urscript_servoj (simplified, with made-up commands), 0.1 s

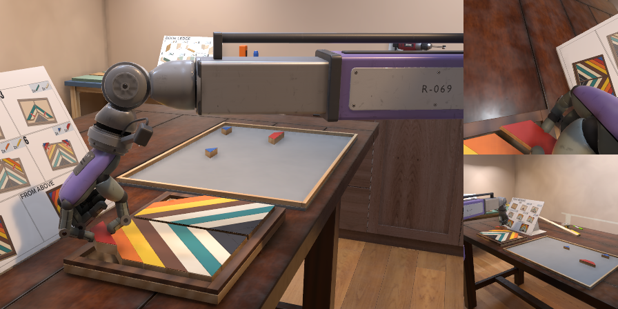R joints -24 90 163 7 -71 -19, 662 315 48, -22 -18 -96, 71 64 -28, 3, tips 18 30 105, 18 63 104, 7 32 70, -8 29 64, -17 31 57. Torso joints 680. Base. Camera 227 983 392, 32 -91 -27, -94 -33 1
servoj([-0.4273, 1.5743, 0.163, 0.1258, -1.2323, -0.3234])
rq_move(248)
set_thumb([0.018, 0.030, 0.105])
set_index([0.018, 0.063, 0.104])
set_middle([0.007, 0.032, 0.070])
set_ring([-0.008, 0.029, 0.064])
set_little([-0.017, 0.031, 0.057])
set_torso([0.680])
set_base([0.000, 0.000, 0.0000])

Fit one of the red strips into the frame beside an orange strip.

servoj([-0.4289, 1.5692, 0.162, 0.1213, -1.2204, -0.3233])
rq_move(255)
set_thumb([0.018, 0.039, 0.099])
set_index([0.019, 0.056, 0.101])
set_middle([0.007, 0.032, 0.071])
set_ring([-0.008, 0.029, 0.063])
set_little([-0.017, 0.031, 0.058])
set_base([0.000, 0.000, -0.0001])
